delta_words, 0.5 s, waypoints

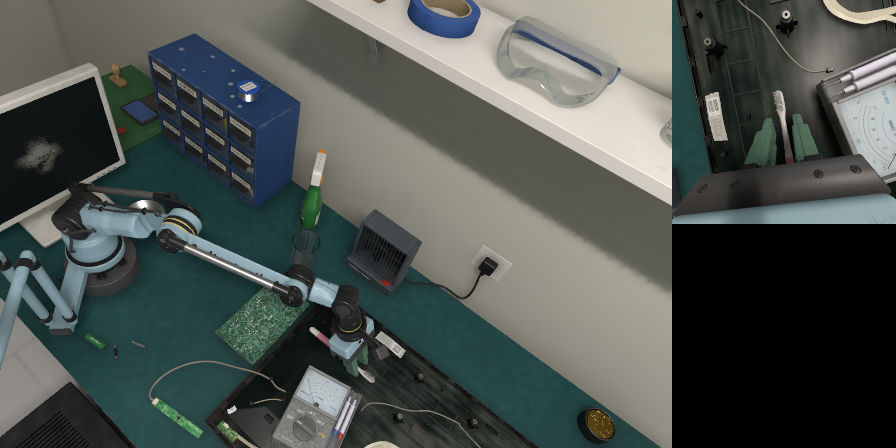R 202 956 360, 28 93 -22, -62 0 -78, 26. Camera 1010, 13 78 61, 99 -16 0

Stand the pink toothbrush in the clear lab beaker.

R right 2 down 5 close 26
